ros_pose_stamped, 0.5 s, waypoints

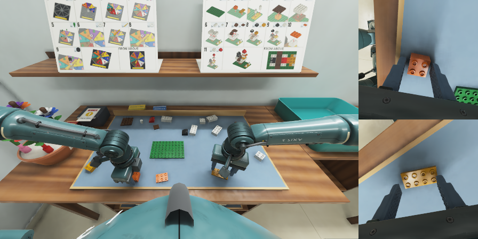R 335 -173 42, 0 -1 -100, 33 94 -1, 61. L 315 177 31, 0 0 -100, 100 -7 0, 42. Base. Head 0 42. Camera 113 0 510, 74 0 -67, 0 -100 0
right_pose: {position: {x: 0.3347, y: -0.1727, z: 0.0418}, orientation: {x: 0.169, y: 0.986, z: -0.003, w: 0.002}}
right_gripper: {position: 0.0610}
left_pose: {position: {x: 0.3151, y: 0.1772, z: 0.0312}, orientation: {x: 0.733, y: 0.680, z: 0.003, w: 0.000}}
left_gripper: {position: 0.0423}
base: {forward: 0.0000, left: 0.0000, turn_left: 0.000}
head: {pan: 0.000, tilt: 0.732}

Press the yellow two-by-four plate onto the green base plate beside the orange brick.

right_pose: {position: {x: 0.3347, y: -0.1727, z: 0.0417}, orientation: {x: 0.169, y: 0.986, z: -0.003, w: 0.002}}
left_pose: {position: {x: 0.3153, y: 0.1774, z: 0.0289}, orientation: {x: 0.733, y: 0.681, z: 0.003, w: 0.001}}
left_gripper: {position: 0.0023}
head: {pan: 0.002, tilt: 0.732}
